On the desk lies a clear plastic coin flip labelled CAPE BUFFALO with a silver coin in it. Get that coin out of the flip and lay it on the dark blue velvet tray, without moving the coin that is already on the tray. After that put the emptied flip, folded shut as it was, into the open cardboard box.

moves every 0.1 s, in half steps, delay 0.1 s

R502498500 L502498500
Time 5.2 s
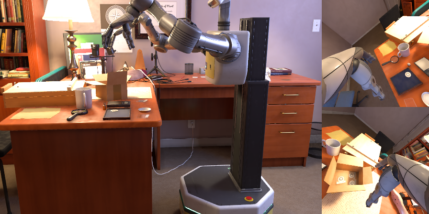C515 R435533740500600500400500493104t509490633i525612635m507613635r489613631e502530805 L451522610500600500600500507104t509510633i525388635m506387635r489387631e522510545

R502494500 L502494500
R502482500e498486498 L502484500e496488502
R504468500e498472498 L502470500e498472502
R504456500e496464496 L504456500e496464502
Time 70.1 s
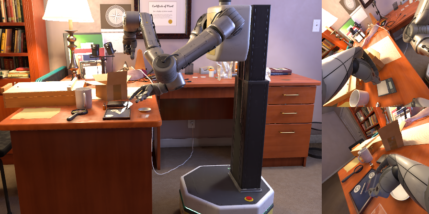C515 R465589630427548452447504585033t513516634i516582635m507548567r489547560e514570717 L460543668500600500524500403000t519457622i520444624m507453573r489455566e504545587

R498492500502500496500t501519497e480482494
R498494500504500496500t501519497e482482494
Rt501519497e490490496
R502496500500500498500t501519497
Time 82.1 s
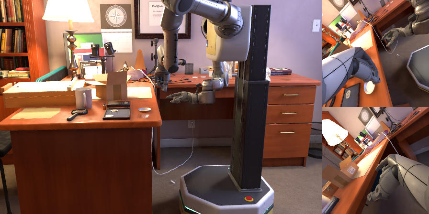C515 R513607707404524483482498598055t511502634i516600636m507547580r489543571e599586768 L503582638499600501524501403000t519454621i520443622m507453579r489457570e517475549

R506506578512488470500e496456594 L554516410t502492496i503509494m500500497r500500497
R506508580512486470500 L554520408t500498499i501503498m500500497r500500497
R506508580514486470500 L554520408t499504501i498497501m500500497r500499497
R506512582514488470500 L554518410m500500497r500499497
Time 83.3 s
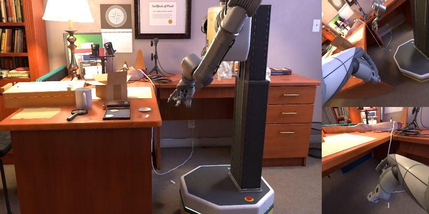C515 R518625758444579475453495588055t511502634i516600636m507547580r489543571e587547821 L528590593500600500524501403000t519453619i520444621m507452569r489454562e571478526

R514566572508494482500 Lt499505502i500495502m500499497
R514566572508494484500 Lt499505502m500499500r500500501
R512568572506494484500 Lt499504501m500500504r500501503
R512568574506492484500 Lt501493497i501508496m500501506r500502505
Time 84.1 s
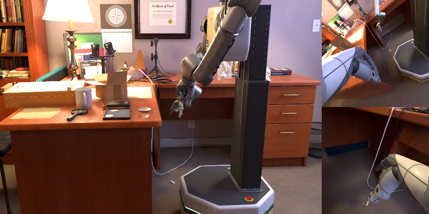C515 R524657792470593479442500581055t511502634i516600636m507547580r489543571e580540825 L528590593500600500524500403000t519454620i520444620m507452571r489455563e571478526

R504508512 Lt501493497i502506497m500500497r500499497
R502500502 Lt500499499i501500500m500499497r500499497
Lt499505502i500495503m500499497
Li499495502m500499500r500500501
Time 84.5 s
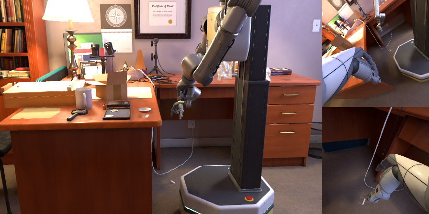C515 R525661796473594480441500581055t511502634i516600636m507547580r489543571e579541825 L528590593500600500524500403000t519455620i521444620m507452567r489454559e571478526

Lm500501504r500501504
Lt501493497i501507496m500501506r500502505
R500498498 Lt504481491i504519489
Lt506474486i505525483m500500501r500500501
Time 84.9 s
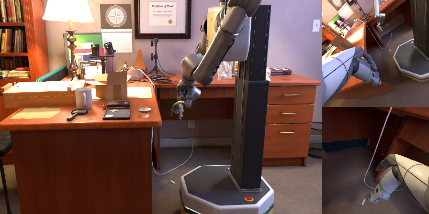C515 R525661796473594480441500581055t511502634i516600636m507547580r489543571e579541825 L528590593500600500524500403000t518458621i521441621m507452570r489454562e571478526

R500500498 Lt504481490i504517489m500500497r500499497
Lt502487494i503511493r500499497
Lt501493497i502506497m500500497
R498508502t501503500i500498500 Lt500499500i501500500m500499497r500499497
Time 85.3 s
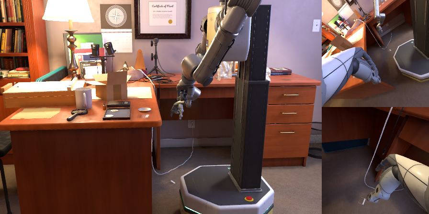C515 R525661795473594480441500581055t511502634i516600636m507547580r489543571e579541825 L528590593500600500524500403000t519455619i520445620m507452569r489454561e571478526

R492534504t501506500i500496500 Lt499505502i500494503m500499497
R484562506500502500500i500496500 Lm500499500r500499500
R478582510500504500500t501506500i500496500 Lm500501504r500501504
R476588510500504500500i500496500 Lt501493497i501508496m500501506r500502505
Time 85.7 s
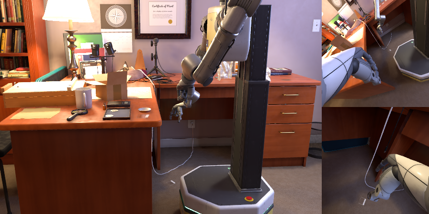C515 R523666796473594480441500581050t511506634i516597636m507547580r489543571e578547821 L528590593500600500524500403000t518457621i521441622m507451566r489453558e571478526

R480576508502504500500i500496500 Lt504481491i504519488
R484556506t500507500i500494500m500500499 Lt505474486i505525483m500500501r500500501
R494526504t500500501i499500500m500501500 Lt504481491i504517489m500500497r500499497
R498504500500502500500t500499500i499500500 Lt502487494i503511493r500499497
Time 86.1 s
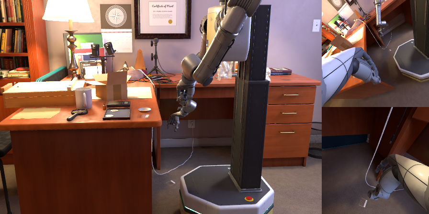C515 R518685798472594481444500583041t512511634i517592636m507547580r489543571e574560812 L528590593500600500524500403000t519455619i520445619m507452571r489455563e571477526

Ri500501500 Lt501493497i502506497m500500497
R502498500 Lt500499500i501500500m500499497r500499497
Rm500499500 Lt499505502i500494503m500499497
Lm500499500r500499500
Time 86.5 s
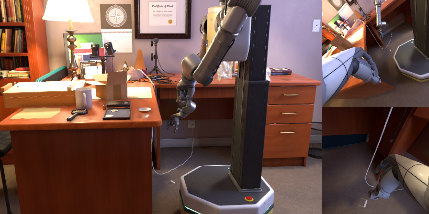C515 R517686798472594481444500583043t512511634i516592636m507548580r489543571e574561811 L528590593500600500524500403000t519455620i521444620m507452567r489454560e571478526

R502500502 Lm500501504r500501504
Lt501493497i501508496m500501506r500502506
Lt504481491i504519488
Lt505474486i505525483m500500501r500500501
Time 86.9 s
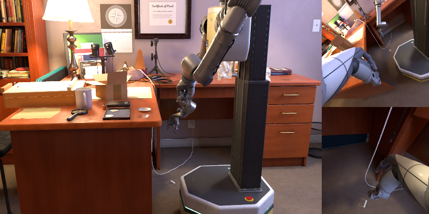C515 R518686798472594481444500583042t512511634i516592636m507547580r489543571e574561811 L528590593500600500524500403000t518458621i521441622m507452570r489454562e571478526

Lt504481491i504517489m500500497r500499497
Lt502487494i503511493r500499497
Lt501493497i502506497m500500497r500499497
Re514504496 Lt500499500i501500500m500499497r500499497
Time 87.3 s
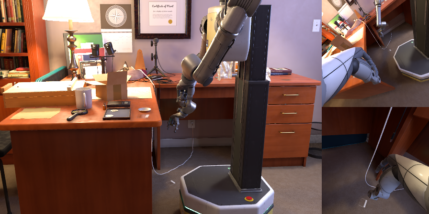C515 R518686798472594481444500583042t512511634i516592636m507547580r489543571e574561811 L528590593500600500524500403000t519455619i520445620m507452569r489454561e571478526

Re536510490 Lt499505502i500494503m500499497
Re550514484 Lm500499500r500500501
Re554516482 Lm500500504r500501503
Re552518478 Lt501493497i501508496m500501506r500502505
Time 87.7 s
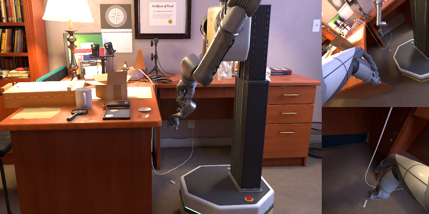C515 R518686798473594481444500583042t512511634i516592636m507547580r489543571e581563809 L528590593500600500524500403000t518458621i521441622m507451566r489453558e571477526

Re548518474 Lt504481491i504519488
Re534512480 Lt506474486i505525483m500500501r500500501
Lt504481491i504517489m500500497r500499497
Lt502487495i503511494r500499497
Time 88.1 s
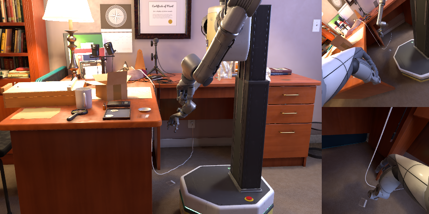C515 R518686798473594481444500583042t512511634i516592636m507547580r489543571e590566805 L528590593500600500524500403000t519455619i520445619m507452571r489455563e571477526

Lt501493497i502506497m500500497r500499497
Lt500499500i501500500m500499497r500499497
Lt499505502i500494503m500499497
R500502500 L502502500m500499500r500500501
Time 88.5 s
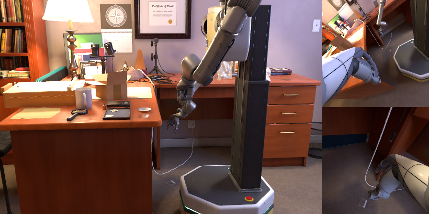C515 R518686799472594481444500583042t512511634i516592636m507547580r489543571e591566805 L528590593500600500524500403000t519456620i522445620m507452567r489453559e571478526

R500508500e502510498 L502508500m500501504r500501504e500508500
R500514500e502516500 L502514500t501493497i501508496m500501506r500502505e500516500
R502522500e502522502 L502520500t504481491i504519488e502524500
R502528500e500530502 L502528500t506473486i505525483m500500501r500500501e500530500
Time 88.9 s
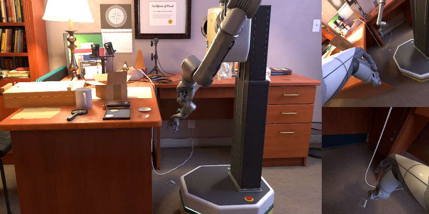C515 R518688798472594481444500583042t512511634i516592636m507547580r489543571e591568805 L528592593500600500524500403000t518459621i521441622m507452570r489454562e571479526

R502534500e500536502 L502536500t504481490i504517488m500500497r500499497e500538500
R500540500e500542500 L500540502t502487494i503511493r500499497e498542500
R500546500e498546496 L502546500t501493497i502506497m500500497e496546500
R500550500e496548494 L502550500t500499500i501500500m500499497r500499497e496548500
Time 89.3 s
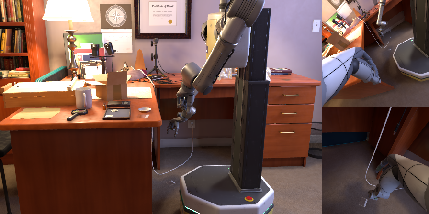C515 R518695799472594481444500583042t512511634i516592636m507547580r489543571e591576805 L528599593500600500524500403000t519455619i520445620m507452570r489454561e571487526

R500546500e498546496 L502546500t499505502i500494503e498546500
R502544500e500544498 L502542500m500499500r500499500e498544500
R502540502e500540500 L502540500m499501503r500501504e500542500
R500540500e500540500 L502540502t501494498i501506497m499501505r500502505e498542500
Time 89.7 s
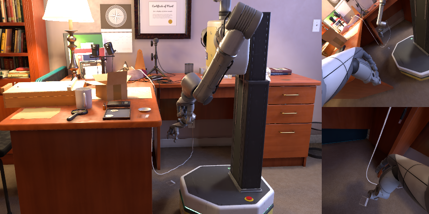C515 R518707798472594481444500583042t512511634i516592636m507547580r489543571e590586804 L528611593500600500524500403000t518459621i521440622m507451566r489453558e570497526

R500540500e500542500 L500540502t504482492i504518489e498542500
R502542502e500542500 L500540500t506473486i505525482m500500501r500500501e500542500
R502540502e500540502 L502538500t505477488i505520486m500500499r500499499e502540500
R500540500e500540500 L502540500t503483491i504515490m500500497r500499497e500542500
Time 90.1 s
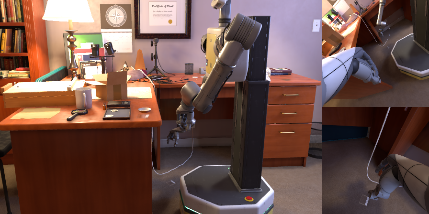C515 R518716798472594481444500583042t512511634i516592636m507547580r489543571e590595803 L528620593500600500524500403000t519455620i520445620m507452571r489455563e570507526

R500538500e500540500 L502540500t502489495i503510494e500540500
R500538500e500540502 L502538500t501495498i502504498m500499497r500499497e500540500
R502540500e500542500 L502540500t500501500i501499501m500499497r500499498e500542500
R502540500e500540500 L502540500t499506502i500494503r500499498e500542500
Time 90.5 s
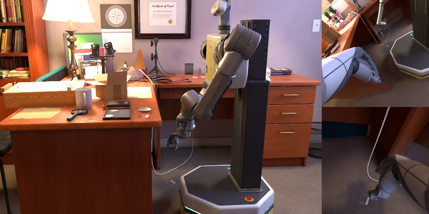C515 R518725798472594481444500583042t512511634i516592636m507547580r489543571e590604804 L528629593500600500524500403000t519455620i520445620m507452568r489454560e570516526

R502540500e500540500 L500538500m500500501r500500501e500540500
R500538500e500540502 L500536502m500501504r500501504e500540500
R500542500e500542500 L502540502t501494498i501507497m500501506r500502505e498542500
R500540500e500542500 L502540500t504481491i504518489e500542500
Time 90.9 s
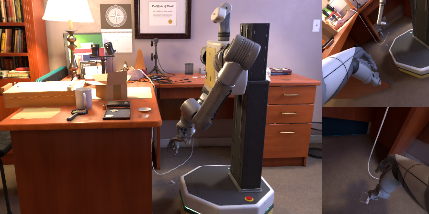C515 R518734798472594481444500583042t512511634i516592636m507547580r489543571e590613804 L528638593500600500524500403000t518461621i520439623m507452567r489453560e570525526

R500540500e500542500 L500542500t506473486i505525482m500500501r500500501e498542500
R500540502e500540502 L502540500t505477488i505520486m500499498r500499498e500542500
R500542500e500542500 L502540500t503483491i504515490m500500497r500499497e500542500
R500542500e500542500 L502542500t502489495i503510494m500500497e500544500
